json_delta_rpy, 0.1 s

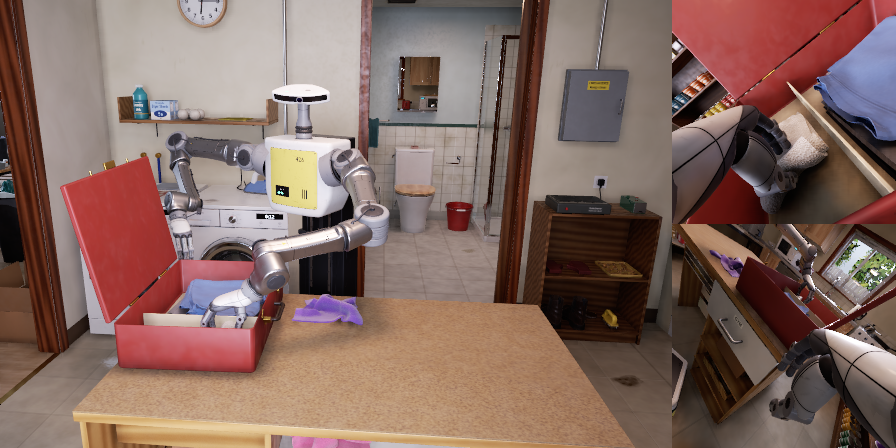R 386 -306 73, 8 11 -99, 57 81 14, 44, tips 14 21 134, 25 81 135, 6 81 135, -12 81 132. L 745 235 63, 7 -13 -99, -49 86 -15, 36, tips 14 -25 134, 25 -77 135, 7 -77 135, -11 -77 132. Base. Camera 1673 1184 729, -81 -52 -27, -54 84 1

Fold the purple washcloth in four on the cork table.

{"left": {"position": {"x": -0.1, "y": -0.1, "z": 1.1}, "rotation": {"roll": 0.3, "pitch": 0.0, "yaw": 0.0}, "grip": 0.39, "index": {"index_x": 0.0, "index_y": -1.0, "index_z": 0.0}, "middle": {"middle_x": 0.0, "middle_y": -1.1, "middle_z": 0.0}, "ring": {"ring_x": 0.1, "ring_y": -1.3, "ring_z": 0.0}}}
